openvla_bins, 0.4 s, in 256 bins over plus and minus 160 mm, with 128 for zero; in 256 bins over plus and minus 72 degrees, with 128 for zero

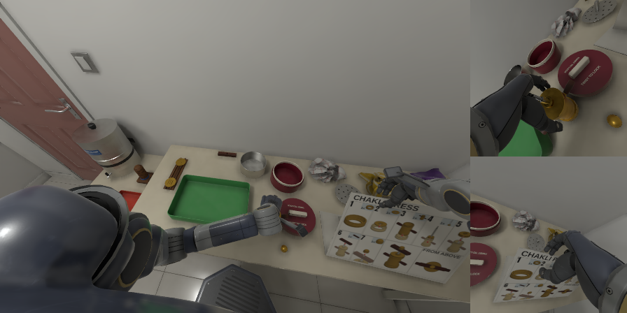R 457 127 482, 0 66 75, 53 -63 56, 36, tips 15 21 124, 24 72 125, 6 72 125, -10 40 66, -21 39 59. L 153 242 655, 1 67 75, -43 68 -60, 84, tips 15 3 124, 24 -96 125, 6 -96 125, -10 -40 66, -21 -39 59. Base. Head 20 49. Camera 760, 0 -66 -75

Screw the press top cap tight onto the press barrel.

128 128 128 128 128 128 95 128 128 128 128 128 128 128 128 128 128 128 128 128 128 128 129 128 127 128 109 106 223 128 128 128 128 128 128 128 128 128 128 128 128 128 128 128 128 128 128 128 128
